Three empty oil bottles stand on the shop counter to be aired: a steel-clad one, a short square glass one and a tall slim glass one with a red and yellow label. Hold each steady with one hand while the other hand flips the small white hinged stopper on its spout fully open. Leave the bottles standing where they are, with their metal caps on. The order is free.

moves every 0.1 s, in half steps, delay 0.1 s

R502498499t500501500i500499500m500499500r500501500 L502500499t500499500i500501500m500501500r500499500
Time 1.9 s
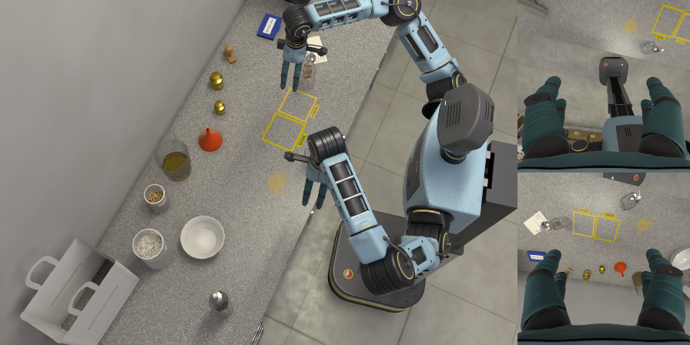C568 R520835469500600500474500403112t519434631i519566631m481566631r481434631e594793489 L531815370500600500526500597112t519566631i519434631m481434631r481566631e563778303

R499498483495506496500t500512500i500488500m500488500r500512500 L492516483504500507500t500488500i500512500m500512500r500488500
R494500457486514492500 L476542460508502521500
R489500430479522486500t500511500i500489500m500489500r500511500 L460566436513504533500t500492500i500507500m500507500r500493500e502566409
R485500414473526484500t500510499i500490499m500490499r500510499 L450582421515506540500t500493501i500513502m500513502r500487502e504590393
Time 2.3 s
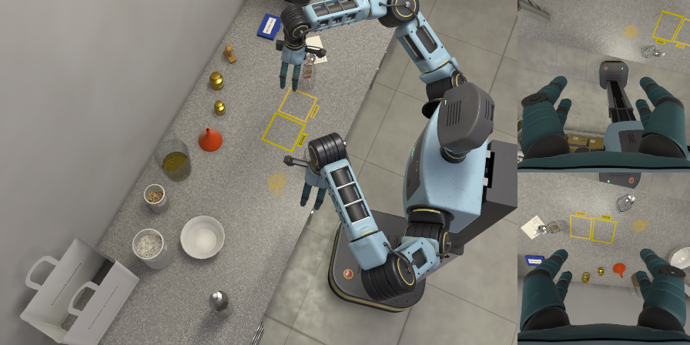C568 R520835466503600495470496405095t519445631i519556632m481556632r481444632e592793488 L529819367493600503526499596096t519555631i519444631m481444631r481556631e563780299

R483498408472528481500t500511500i500490500m500490500r500510500 L446590413517506542500t500498500i500503500m500503500r500497500e508616388
R483500408470528481500t500511500i500489500m500489500r500511500 L445594411516506544500t500491501i500514502m500514502r500486502
R485500408468530480500t500511500i500489500m500489500r500511500 L444596413518504547500t500502499i500497499m500497499r500503499
R485500408468530480500t500505500i500490500m500490500r500510500 L446596415517504549500t500493500i500510500m500510500r500490500
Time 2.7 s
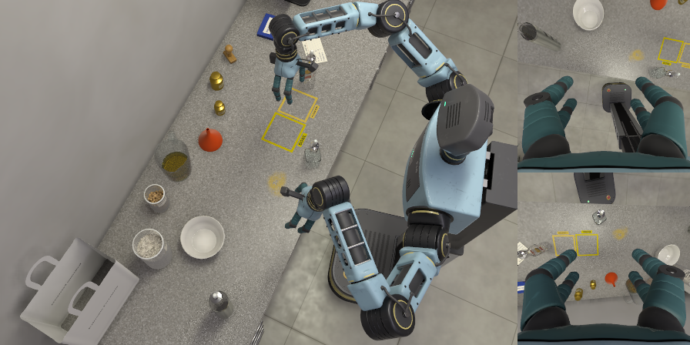C568 R517835451511597479454486412071t519457631i519545631m481545631r481455631e585795482 L518834353470595513530497595081t519549632i519452633m481452633r481548633e565797281

R485500408468532482500t500505500i500496500m500496500r500504500 L447596418517506549500t500504499i500494498m500494498r500506498
R486500406468532482500t500501500i500500499m500500499r500500499 L447598418517506549500
R484502406466532480500t500507499i500492499m500492499r500508499 L444600415518506547500
R484502404466532480500t500501500i500499500m500499500r500501500 L442600414518504547500e622644475
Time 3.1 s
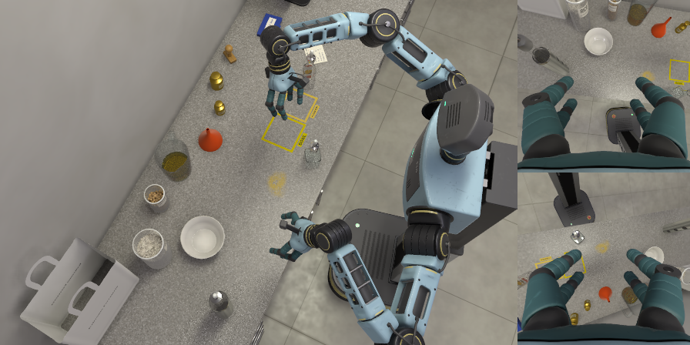C568 R514835435516590460437478425060t519462631i519539631m481539631r481461631e579798476 L508850340447581524534495594086t519552631i519450631m481450631r481550631e576824266

R484502404466532480500t500507499i500490499m500490499r500510499 L442600412518504547500e628606490
R484502404466532480500t500498500i500501500m500501500r500499500 L442600412517504549500e621566498
R486500406466532480500 L443602410515504548500e599522498
R486500404466532480500 L443602408515504548500e567502499
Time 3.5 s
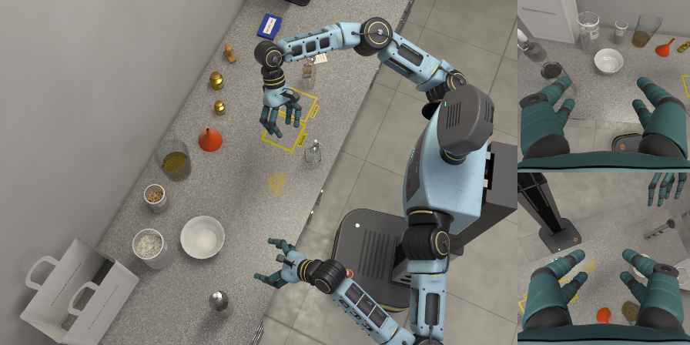C568 R510835418517579441422474443051t519466631i519533631m481533631r481467631e574802472 L497865326429561534539494592089t519553631i519447631m481447631r481553631e596844263

R486502404466532480500e487520488 L445602411515504548500e530490498
R484502404466532482500e492504485 L443600408516502546500
R486502406466532482500e495488480 L443598408516502546500
R485502408468532482500e497480474 L442598406516500546500e375426501
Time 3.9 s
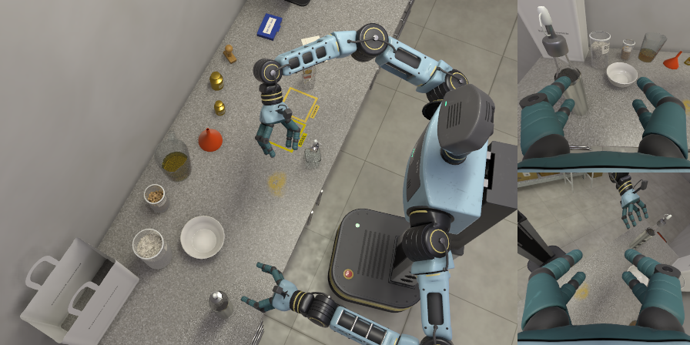C568 R508835401514564424411475463056t519464631i519536631m481536631r481464631e572805470 L487881312417537541543496590089t519553631i519447631m481447631r481553631e603843263

R485502408468534480500e498480472 L445596411516502544500
R485504410468534480500e494486471 L446586420514502544500
R488502426473528484500e495492476 L457566440511502534500e363518549
R494502457 L475536466
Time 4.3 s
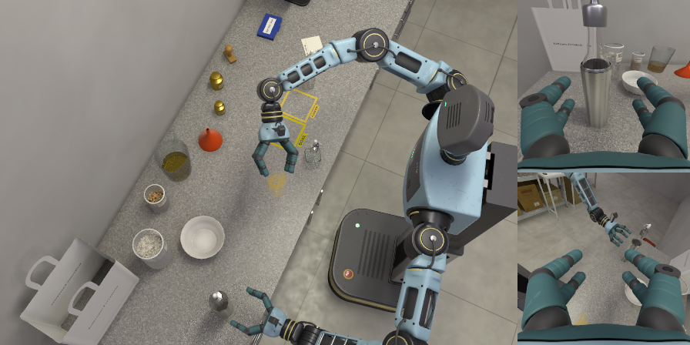C568 R504835385505548413403481484056t519464631i519536631m481536631r481464631e572802465 L478897298412512545545498589089t519553631i519447631m481447631r481553631e582834264

L489514488503500511500
L500500500501498504500
R507498504498502499500 L503498503
hold
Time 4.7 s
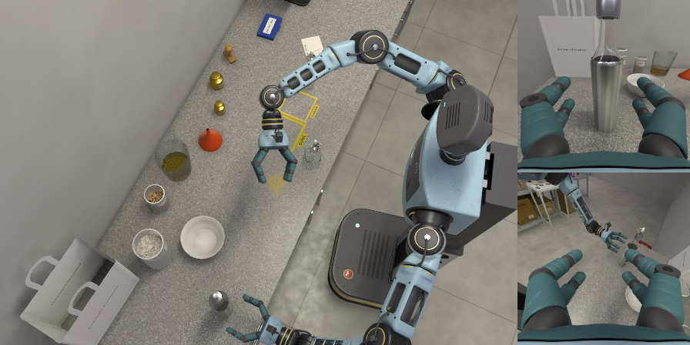C568 R504835381502544410402483490056t519464631i519536631m481536631r481464631e571801464 L475900295411505546546500589089t519553631i519447631m481447631r481553631e571836268

hold
R500500500t500506500i500494500m500494500r500506500 L477504516t500495500i500505500m500505500r500495500
R502500499t500512500i500488500m500488500r500512500 L453506532e464520523
R503500497498502499500t500512500i500488500m500488500r500512500 L435508544t500495500i500505500m500505500r500494500e453528532
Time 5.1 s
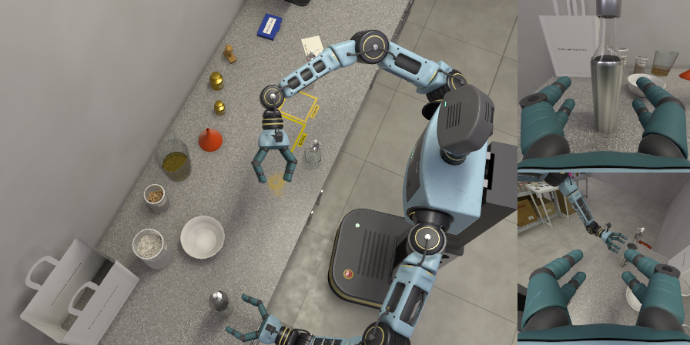C568 R503835381502543410402484490051t519466631i519534631m481534631r481466631e571802464 L474900296411505545545500589085t519551631i519449631m481449631r481551631e570836269

R504502495t500502500i500495500m500496500r500504500 L431508544t500495500i500505500m500505500r500494500e449530537
R502504492496504499500t500511497i500482495m500482495r500518495 L444506536t500495500i500506500m500506500r500494500
R503504490494504498500t500504499i500494499m500494499r500506499 L459502526t500495500r500494500
R503506488493506496500t500513496i500482494m500481494r500519494 Lt500495500i500505500m500505500r500495500
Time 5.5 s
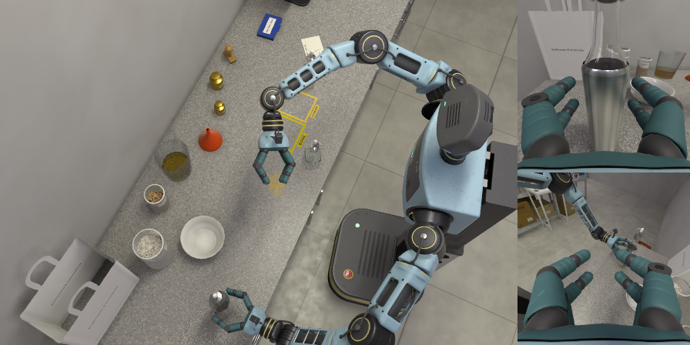C568 R503836380501542409402484492026t519478630i519520630m481520630r481480630e571802464 L463902303411505546546500589073t519545631i519455631m481455631r481544631e563841274

R504506487493506496500t500501501i500498501m500498501r500502501 Lt500495500i500505500m500505500r500495500
R503508484493508496500t500497502i500506502m500506502r500494502 Lt500495500i500505500m500505500r500495500
R501508484493508496500 Lt500495500i500505500m500505500r500495500
R499508481491508495500 L501498502t500495500i500505500m500505500r500495500
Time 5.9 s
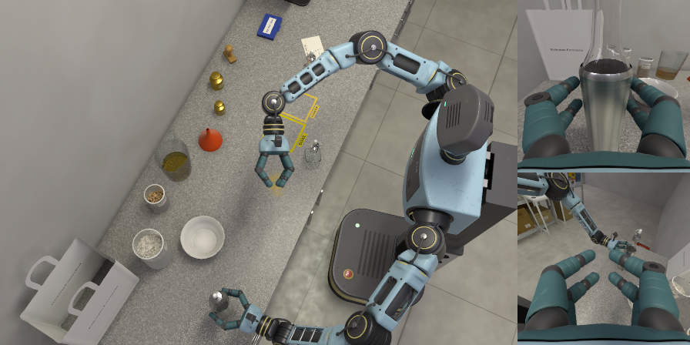C568 R503837377498538408401487496020t519480630i519517630m481517630r481483630e571803464 L461902303411505545545500589062t519539631i519460631m481460631r481539631e561841276

R499510481491508495500i500504501r500496501 Lt500495500i500505500m500505500r500495500
R500510479491508495500 Lt500495500i500505500m500505500r500495500
R499510481491508495500 Lt500501500i500501500m500501500r500499500
R502510480491510495500 Lt500490499i500516498m500516498r500484498
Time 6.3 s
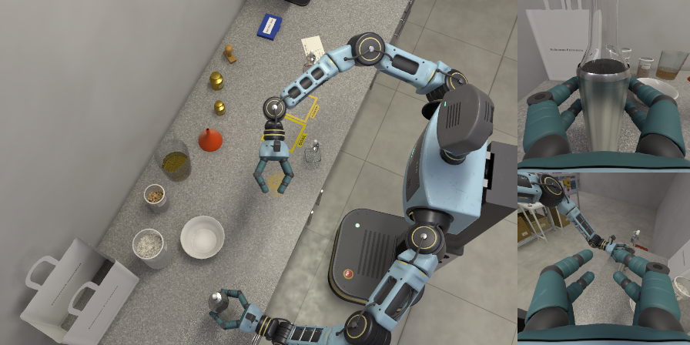C568 R502839373495534406401489501028t519478631i519522631m481522631r481478631e570805464 L460902304411505545545500589055t519535631i519464631m481464631r481535631e561842276

R502510480489510495500 L504494501t500479495i500532491m500532491r500468491
R502510480489510495500 L505480504498502499500t500470490i500543483m500543483r500457483
R499510481491508495500 L509462511500508500500
R501510482492508493500 L525452534500520500500t500473491
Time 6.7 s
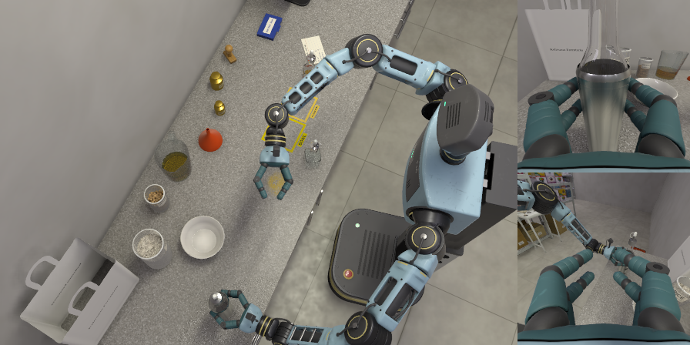C568 R501840370491529405400493507028t519478631i519522631m481522631r481478631e569808464 L461901304411506546546500589051t519533630i519465631m481465631r481533631e561841276

R503508482491508495500e493510488 L547456562500534500500i500543483m500543483
R503508484491508495500 L565468586500542500500t500473492
R502506486493508496500 L573480599502548501500
R502508486495506496500 L576490603502550501500
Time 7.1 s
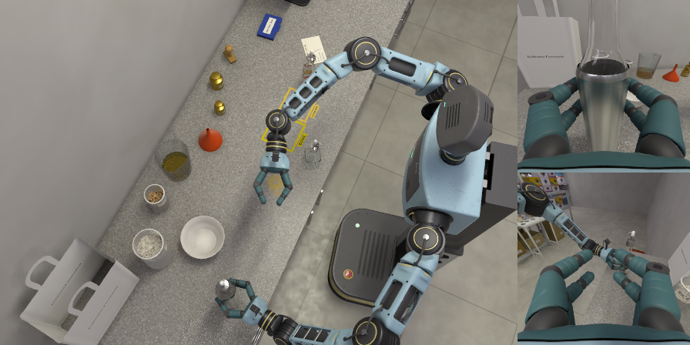C568 R501842366488524404401497511028t519478631i519522631m481522631r481478631e568810463 L468895314421506560561500580051t519533630i519465631m481465631r481533631e565837272

R501506488495506496500 L577496608502552501500
R501506490495504496500 L577498608500554500500
R502502492496504499500 L577496608500554500500
R504500495496504499500 L579496608500554500500
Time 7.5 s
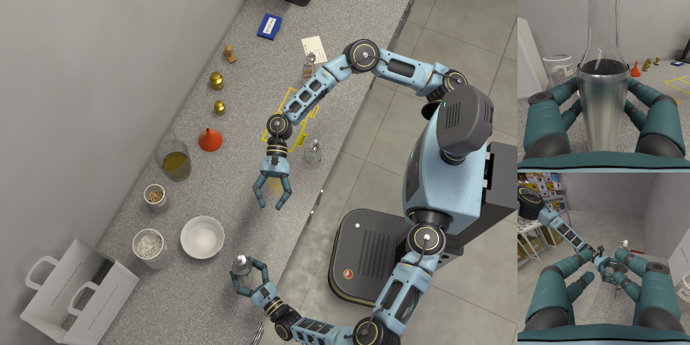C568 R500843364486522404401499515028t519478631i519522631m481522631r481478631e567812463 L480895331441506580581500559051t519533630i519465631m481465631r481533631e565837272

R505502497 L579498608500552500500
R504514501 L577502608500552500500
R504526501 L572508602502550501500
R503538503 L557522581502542501500
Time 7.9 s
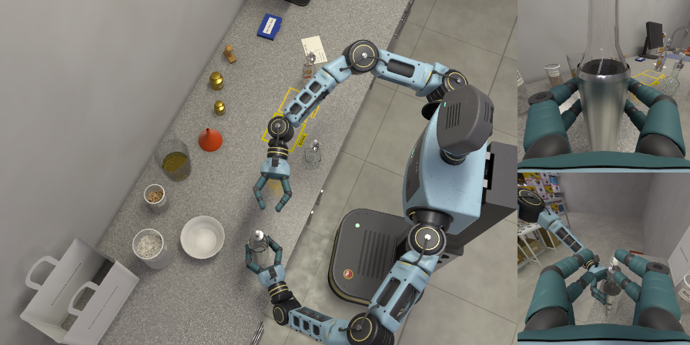C568 R500845363484521403401500516028t519478631i519522631m481522631r481478631e567813463 L493895349467506594594500534051t519533630i519465631m481465631r481533631e562837274

R504542501 L541534558500530500500
R504540501 L524536532
R506534502 L514530515500508500500
R506520502
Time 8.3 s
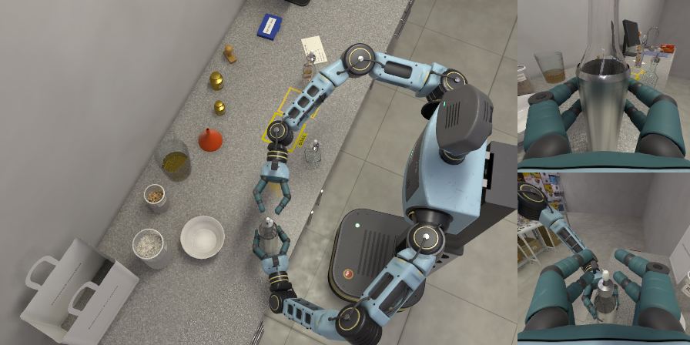C568 R500851363484521403401500516028t519478631i519522631m481522631r481478631e566817463 L499900358482506598598499518051t519533630i519465631m481465631r481533631e556840280

R506510502 L506506502
hold
hold
hold
hold
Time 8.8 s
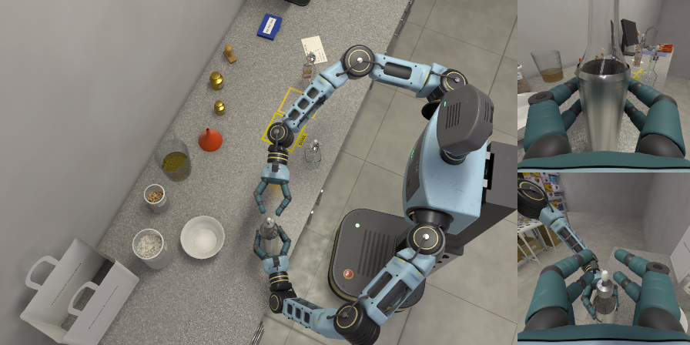C568 R500854363484521403401500516028t519478631i519522631m481522631r481478631e566819463 L499902358483505598599500517051t519533630i519465631m481465631r481533631e554841281

hold
R505496504
R507496504
hold
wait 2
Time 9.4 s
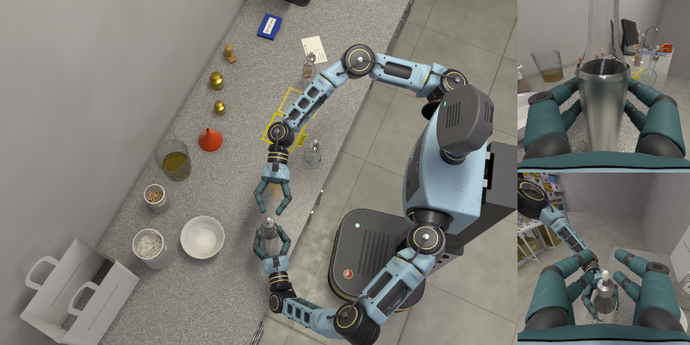C568 R500853363484521404401500516028t519478631i519522631m481522631r481478631e566819463 L499902358483505598599500517051t519533630i519465631m481465631r481533631e554841281

hold
R499512489t500505500i500495500m500496500r500505500
R494528477
R493542475t500505500
R495548480t500505500i500495500m500496500r500505500
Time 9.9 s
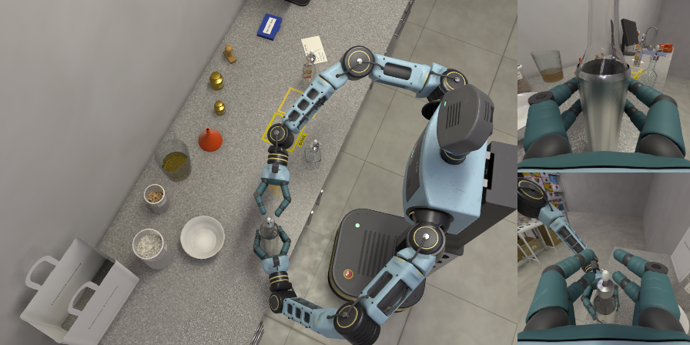C568 R500855362484521403401500516022t519481631i519520631m481520631r481480631e565820461 L499902358483505598599500517051t519533630i519465631m481465631r481533631e554841281

R499540489t500505500i500495500m500496500r500505500
R503528497t500505500r500505500
R504514501t500505500i500495500m500496500r500505500
Rt500505500i500495500m500496500r500505500
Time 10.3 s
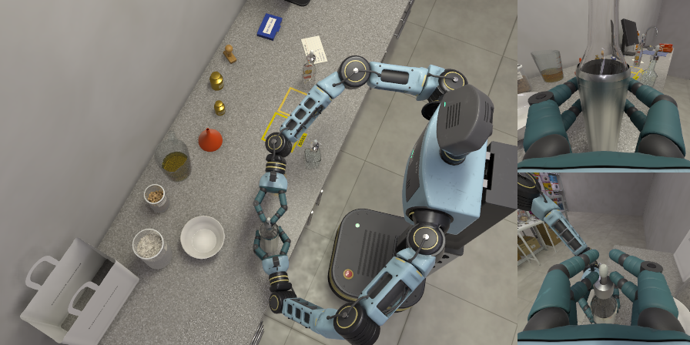C568 R499862359484521403401500516011t519487631i519514631m481516631r481486631e564825458 L499902358483505598599500517051t519533630i519465631m481465631r481533631e554841281

Rt500505500i500495500m500496500r500505500
Rt500505500i500495500m500496500r500499500
Rt500505500i500495500m500496500r500499500
Rt500503500i500495500m500501500
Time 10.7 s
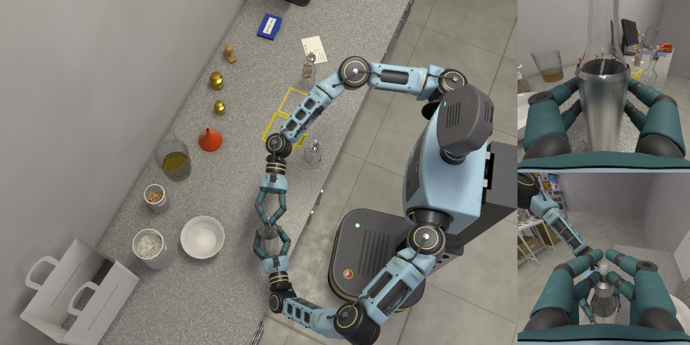C568 R499863359484521403401500516000t519493631i519509631m481512631r481489632e564826458 L499902358483505598599499517051t519533630i519465631m481465631r481533631e554841281

R504496501t500503498i500496498m500496498r500507498
R504494501t500504497i500493496m500493497r500510496
R504490501t500502498i500496497m500495498r500507497
R503486503t500502499r500506498
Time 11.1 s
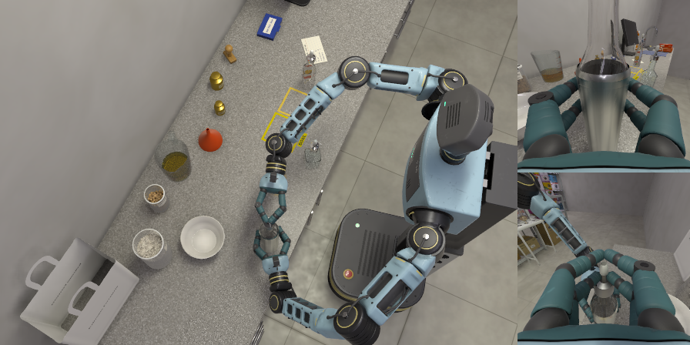C568 R499863359484521404401500516000t519495630i519507631m481511631r481489631e564826458 L499902358483505598599500517051t519533630i519465631m481465631r481533631e554841281

R503480503r500505498
R503476503
R505472504
R506472502
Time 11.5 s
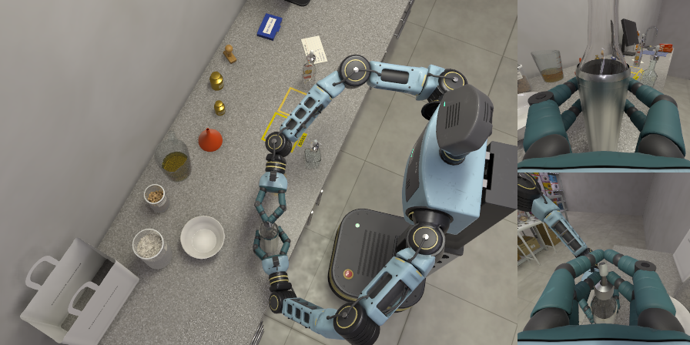C568 R499860359484521404401500516000t519494631i519507630m481511631r481489631e564824458 L499902358483505598599499517051t519533630i519465631m481465631r481533631e554841281

R505472497
R507474490
R508480479
R510484472m500499500
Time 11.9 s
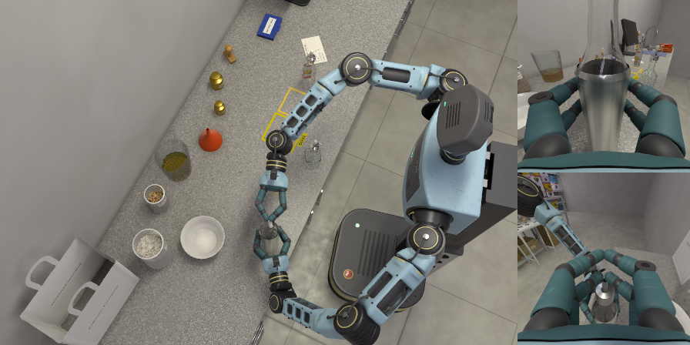C568 R499856358484521404401500516000t519494631i519507630m481508629r481492630e565822458 L499902358483505598599499517051t519533630i519465631m481465631r481533631e554841281

R511492468
R511498468
R510504474t500502499i500497499
R508506479
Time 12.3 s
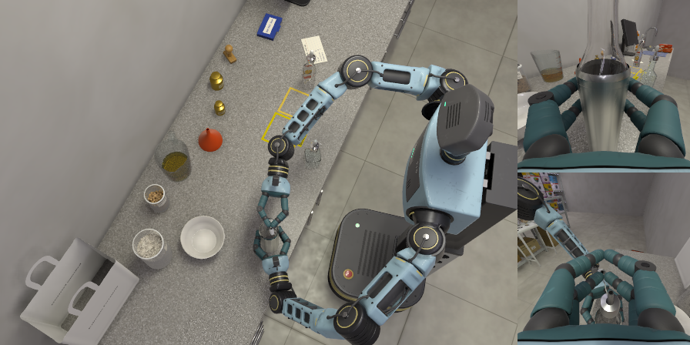C568 R500855353484521404401500516000t519494631i519507630m481508630r481492630e564821455 L499902358483505598599499517051t519533630i519465631m481465631r481533631e554841281

R505506489
R505502497
R502484507
R500464513
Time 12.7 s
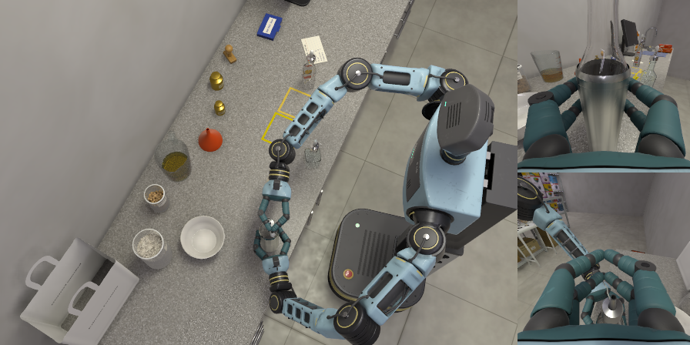C568 R501856351484521403401500516000t519494630i519508631m481508630r481493629e564822454 L500902358483505598599499517051t519533630i519465631m481465631r481533631e554841281

R499438518
R501426519
R502440515
hold
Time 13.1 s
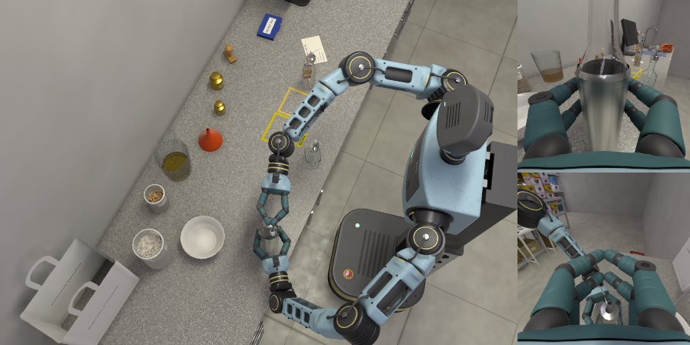C568 R500846353484521404401500516000t519494630i519508631m481508630r481493629e565816455 L499902358483505598599500517051t519533630i519465631m481465631r481533631e554841281

hold
R501496502
hold
hold
